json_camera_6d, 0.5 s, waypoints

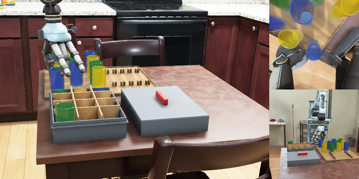R -298 -81 1345, 0 95 31, 70 22 -68, 52, tips 0 -39 176, 30 124 157, 0 37 178, -30 121 160. Camera 1247, 3 -94 -33
{"arm": {"position": [-0.298, -0.081, 1.345], "rotation": [0.715, -0.216, 0.665, 0.699, 0.224, -0.679], "gripper": 0.052, "thumb": [0.000, -0.039, 0.176], "index": [0.030, 0.124, 0.157], "middle": [0.000, 0.037, 0.178], "ring": [-0.030, 0.121, 0.160]}}

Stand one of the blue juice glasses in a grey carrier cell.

{"arm": {"position": [-0.297, -0.118, 1.332], "rotation": [0.718, -0.218, 0.661, 0.696, 0.227, -0.681], "gripper": 0.035, "thumb": [0.000, -0.024, 0.173], "index": [0.030, 0.110, 0.168], "middle": [0.000, 0.015, 0.172], "ring": [-0.030, 0.110, 0.168]}}
